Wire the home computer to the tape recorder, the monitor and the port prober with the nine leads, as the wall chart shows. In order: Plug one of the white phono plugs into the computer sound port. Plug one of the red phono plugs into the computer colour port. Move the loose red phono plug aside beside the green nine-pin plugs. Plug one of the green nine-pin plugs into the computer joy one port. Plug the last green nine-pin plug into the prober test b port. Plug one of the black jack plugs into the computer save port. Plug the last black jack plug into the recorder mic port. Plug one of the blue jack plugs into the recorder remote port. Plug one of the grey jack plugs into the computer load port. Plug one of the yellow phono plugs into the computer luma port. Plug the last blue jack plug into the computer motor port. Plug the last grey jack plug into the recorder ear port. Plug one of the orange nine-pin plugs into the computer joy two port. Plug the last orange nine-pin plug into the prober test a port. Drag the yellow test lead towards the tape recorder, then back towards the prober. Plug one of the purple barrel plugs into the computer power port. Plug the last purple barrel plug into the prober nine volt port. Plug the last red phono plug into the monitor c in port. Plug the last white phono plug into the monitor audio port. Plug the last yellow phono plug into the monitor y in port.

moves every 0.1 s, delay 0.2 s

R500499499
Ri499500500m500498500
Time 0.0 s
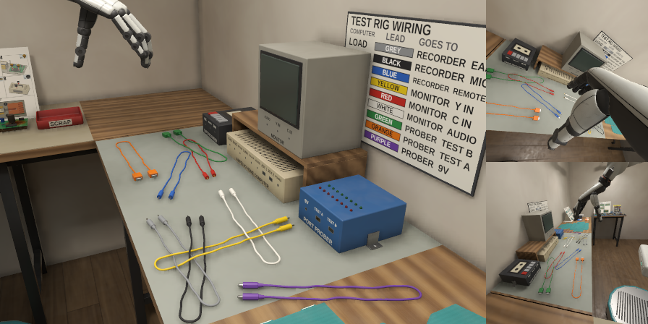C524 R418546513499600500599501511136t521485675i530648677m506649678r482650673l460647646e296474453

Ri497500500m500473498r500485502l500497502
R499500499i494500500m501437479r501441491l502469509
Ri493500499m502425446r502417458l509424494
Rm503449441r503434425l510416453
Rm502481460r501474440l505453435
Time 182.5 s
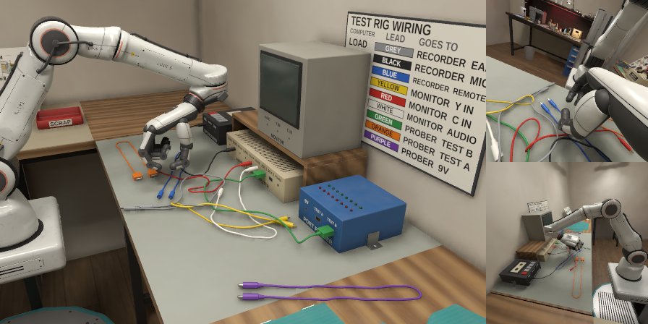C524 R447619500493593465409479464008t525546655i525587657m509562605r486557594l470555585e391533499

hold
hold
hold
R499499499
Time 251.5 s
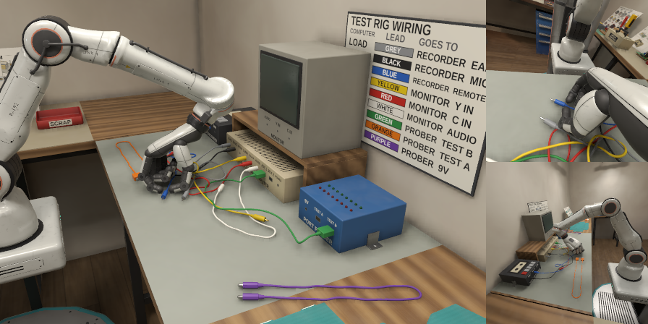C524 R448631494498595469400500506003t525549654i525584656m509562605r486557594l470555584e391531491

Rt500501501i500498501
Rt500504500i501495500
Rt500504500
Rt500504500i501495500
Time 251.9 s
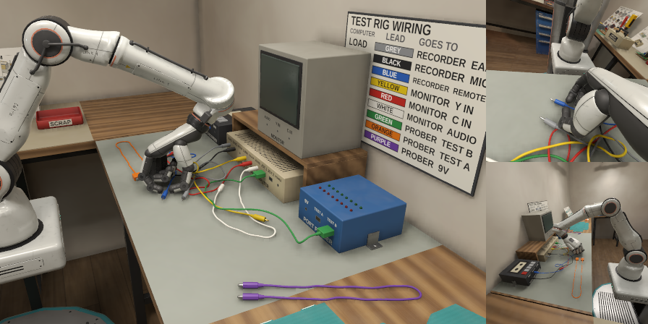C524 R448631494498595470400500507002t525550654i525584657m509562605r486557594l470555584e391531491

Ri500495500
Rt500503500i500495500
Rt499503500i499501500
Rt500502499i501497498m500500499r500500499
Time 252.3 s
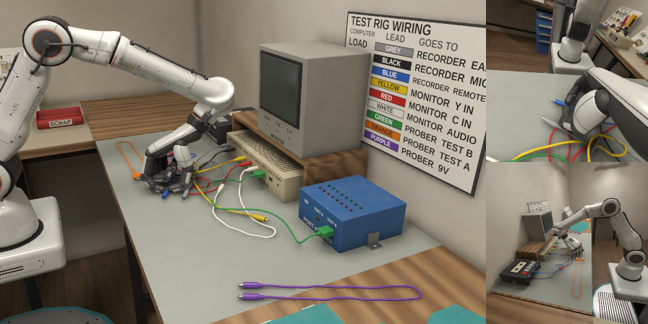C524 R448631494498595470400500506000t525553654i526578657m509562605r486557594l470555584e391531491

Rt500506497i501493496m500500496r500500496l500501497
R498501499t501510495i502489494m500499495l501500496
Rm500500495r500500496l501501496
R498497499t501511495i502490495m500500495r500500496l501501496
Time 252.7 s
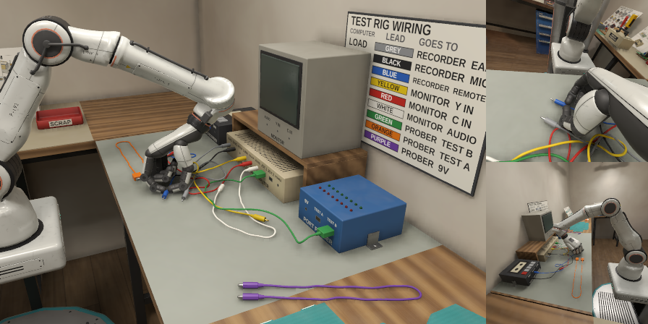C524 R448631494498595469400500506000t525554654i526577656m509562602r486557591l470556582e391531491

R498492499m500500496r500500496
R500486500t501509496i502492496m500500496r500501496l500501497
R501483501t501505498i501496499m500500496r500501496l500501497
R501484502m500500496r499501496l500501497
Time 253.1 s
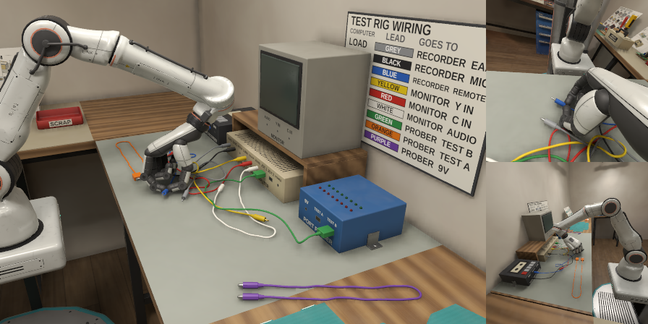C524 R448629494498595470400500506000t525554654i527575655m509562596r486557586l470557578e390531491

R501485503t500506497i500494497m500500496r499501496l500501497
R502487502m500501497l500501497
R501491502t501505498i501496498m500501497r500502498l500501498
R500495501i501496498m500502498
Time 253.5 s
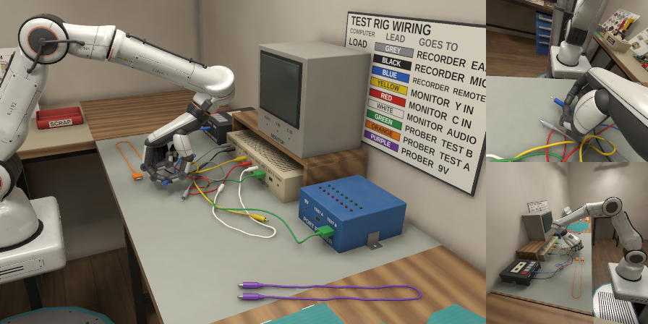C524 R449623495498595470400500506000t524555654i527575656m510562592r486558582l470558574e389530491

Rr500502499
Rr499502499
hold
hold
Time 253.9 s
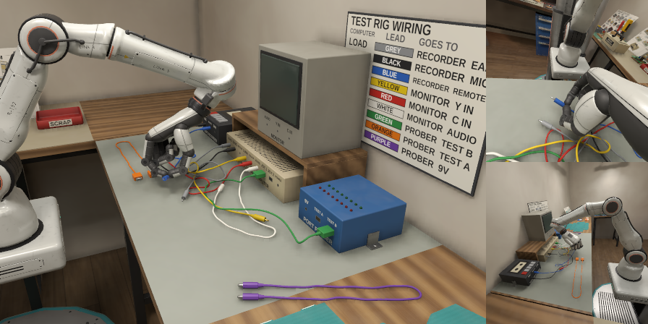C524 R449620496498595469400500506000t524555655i527575656m510564589r486561579l469559572e389530491

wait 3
R500500499
hold
R499500500
hold
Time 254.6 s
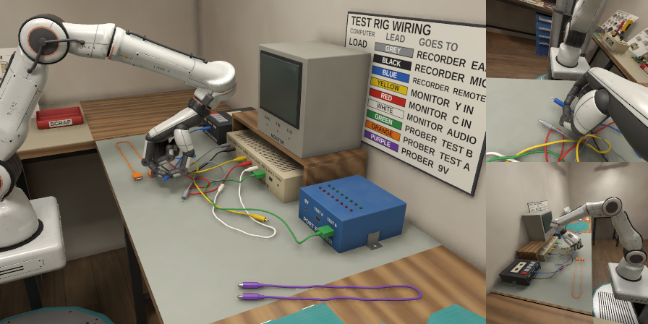C524 R449620495498595469400500506000t524555655i527575656m510564589r485561579l469559572e389530491

hold
R503496503501498500500
R507492508501495501500
R508490511501487503500
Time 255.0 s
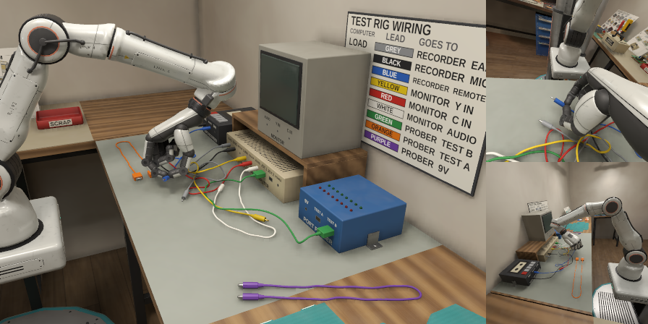C524 R450620496498595470400500505000t524555655i527575656m510564589r485561579l469559572e389530492

R509490513501479504500
R510490514502473504500t501507497i501494497
R511490515502470505500t501508496i501492496
R511490516502470505500t501510495
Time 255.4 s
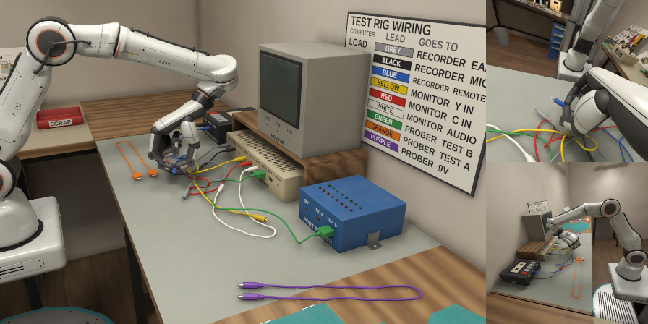C524 R454616502502596473403495477000t524555655i527575656m510564589r485561579l469559572e390532496

R511490517502471505500t501511495i502490495
R512492516502471505500t501512494i502489494
R512494516502470505500
R513497517502470504500
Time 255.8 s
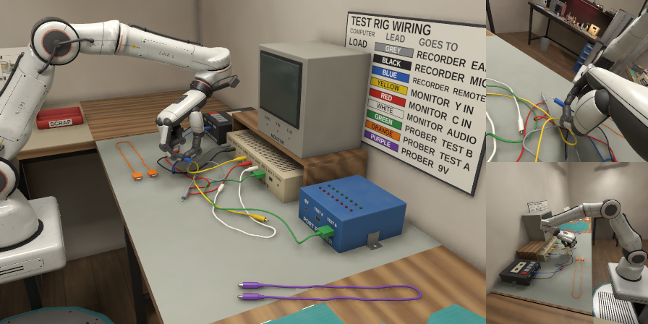C524 R459613508504597478420490441000t524555655i527575656m510564589r485561579l469559572e389532500

R513499517502470504500
R513502517502470504500
R513504517502471504500
R513506516503471504500
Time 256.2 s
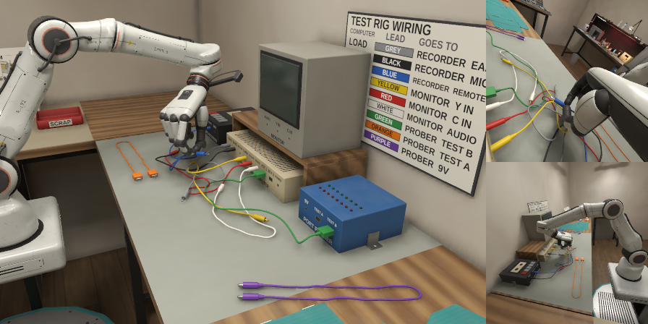C524 R465612516505598483455487412000t524555655i526575656m510564589r485561579l469559572e387532504

R513507515503470504500
R514507514503470504500
R515508514504470505500
R515508512504472504500
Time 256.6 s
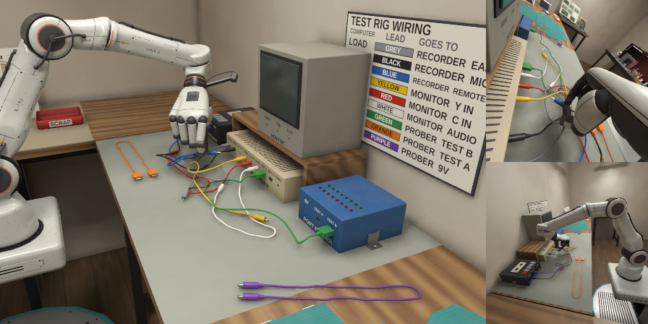C524 R472616524503599489504489401000t524555655i526575656m510564589r485561579l469559572e382530505

R514506509503475503500
R514506508502483502500
R514506506502491500500
R512506505t502511495i502490495
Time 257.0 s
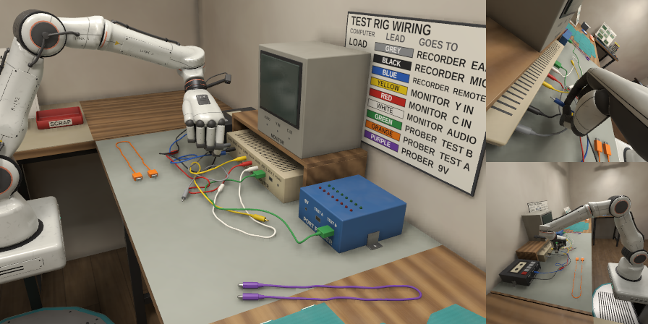C524 R478619529499600493539494408000t524555655i527575656m510564589r485561579l469559572e380529504

R510505504t501512494i502489494
R506502502501500499500t501511495i502490495
R502500500t501507496i501493496
Rt501506497i501494497
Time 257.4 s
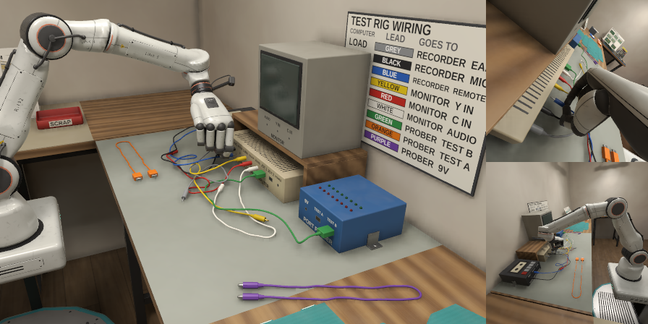C524 R483622532499600494542495409000t524555655i526574657m510564589r485561579l469559572e383531506

hold
hold
hold
R500499498
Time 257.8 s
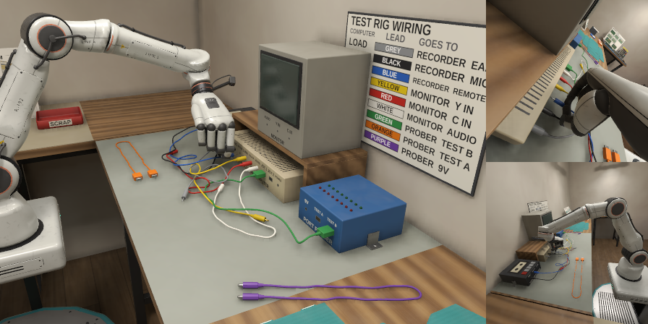C524 R483622532500600495542495409000t524555655i526574657m510564589r485561579l469559572e383530506

R501498498
R502498499
R503499500
hold
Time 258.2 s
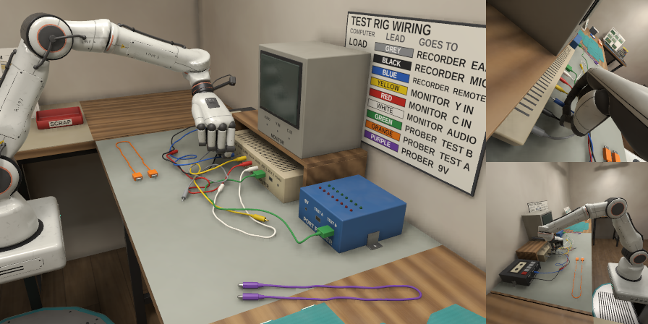C524 R483621531500600495542495409000t524555655i526574657m510564589r485561579l469559572e383531506

hold
hold
hold
R499498500
R500498501
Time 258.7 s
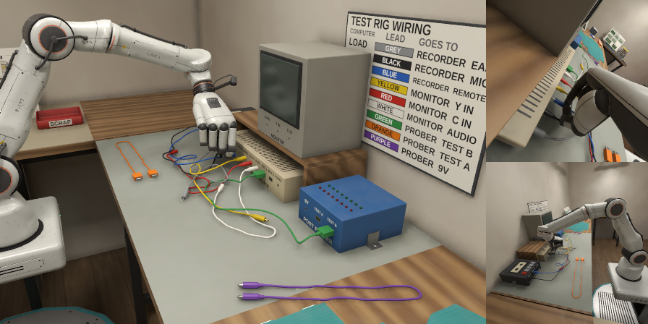C524 R484622531500600495542495409000t524555655i526574657m510564589r485561579l469559572e384531506

R501498501
R501499501
R502499500
R503499500
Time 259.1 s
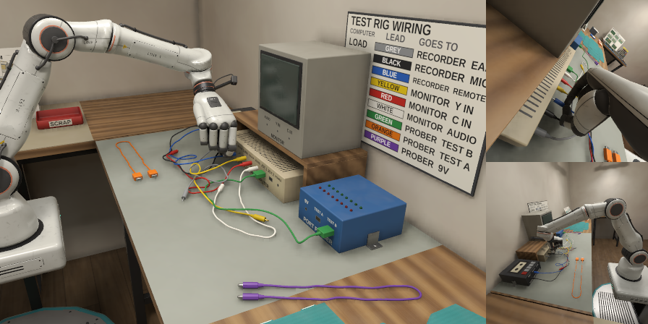C524 R485621532500600495542495409000t524555655i526574657m510564589r485561579l469559572e384531506

R502500500
R501500500
hold
Rt501508496i501493496
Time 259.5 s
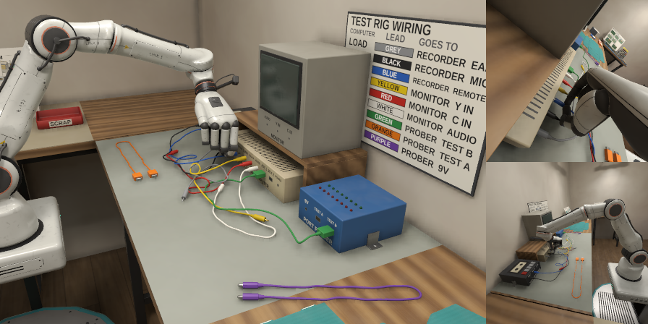C524 R485621532500600495542495409000t524555655i526574657m510564589r485561579l469559572e385532507

Rt501509496i501492496
Rt502510495i502491495
R500499500t502511494i502490494
Rt502512493i502488493
R501499500500499499500t502515492i503486492m500500501
R502499500502499496500t503520489i504481488
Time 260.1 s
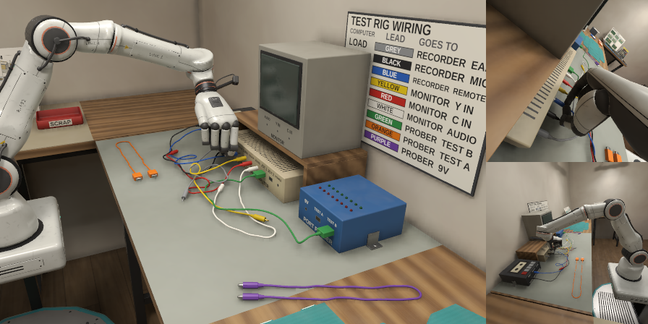C524 R485621533500600495542495409000t524555655i526574657m510564589r485561579l469559572e385532507

R503499501503500493500t503521488
R503499502504500492500t503522488i504480487
R503498502504500492500
R504497502504499492500
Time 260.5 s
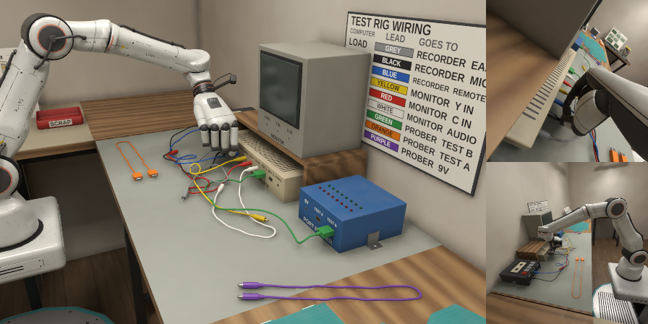C524 R487622533508600498542495409000t524556655i527575657m510564589r485561579l469559572e382530505

R506496504504499491500
R507496504504499491500t504522487i504479486m500500499
R508495505504499491500
R508497505504500491500
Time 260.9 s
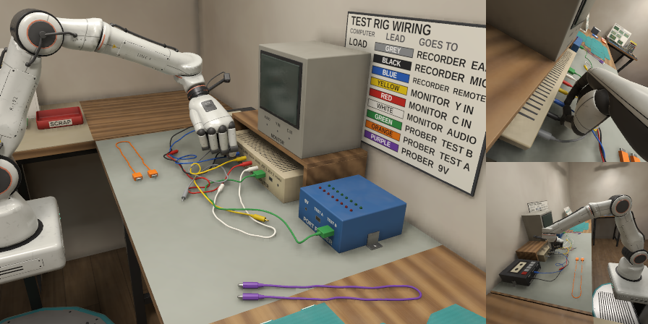C524 R488622534519598503541495409000t523556656i526575658m510564589r485561579l469559572e378527503

R508498505504499491500
R509497505
hold
R510497505501499499500
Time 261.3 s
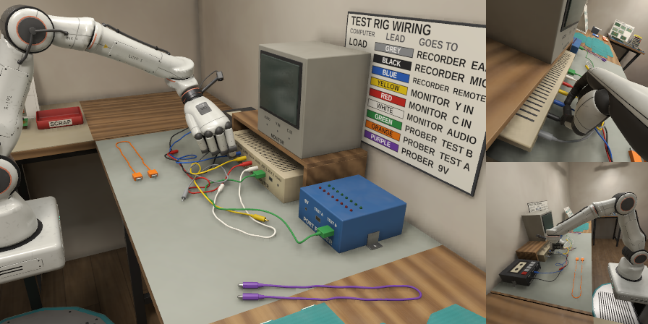C524 R488622534529596507540495409000t523557655i526576658m510564589r485561579l469559572e375526501

hold
hold
R507497504i505478485m500500501
R503498502t504515491i504485489m500500503r500499502l501499502
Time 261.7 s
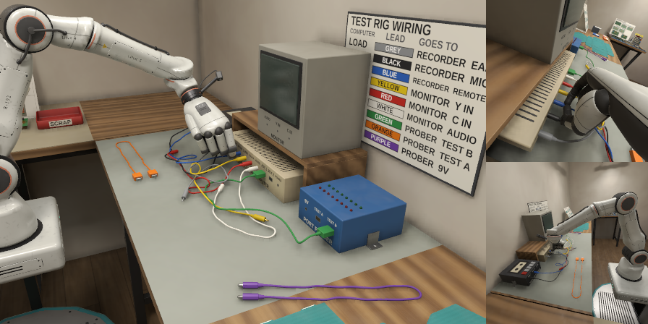C524 R488622534529595508540496409000t523557655i526576658m510564589r485561579l469559572e375526501

R500499500t502503496i501498495m499498510r500497509l501498505
R497499499t501494499i499507498m499499510r500498508l502496508
R497499498t501492500i499508499m500499506r500499505l501498509
Rt501492501i499508501m500500503r500498505l500499506
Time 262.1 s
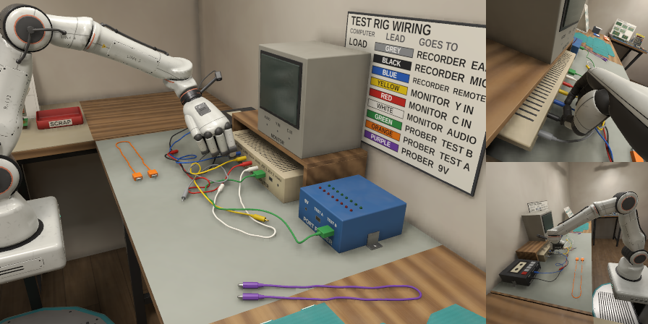C524 R488622534530595509541495409000t524556653i526578656m509562597r486558587l470557578e374525500

Rt500497501i499503501m500500503r500498505
Rm500500503r500500503l500500502
Ri500499500m500500503r500501502l501500501
Rm500500503
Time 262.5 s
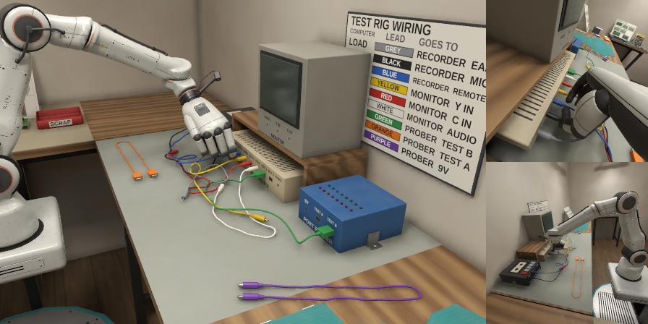C524 R488622534530595509541495409004t524549655i525585657m509562602r486557592l469556584e373525500

R498498499t500498499i500501499m500500503r500500501
R496491499
R494483497500501500500i500501500
R490479493500509499500
R487482490501517499500
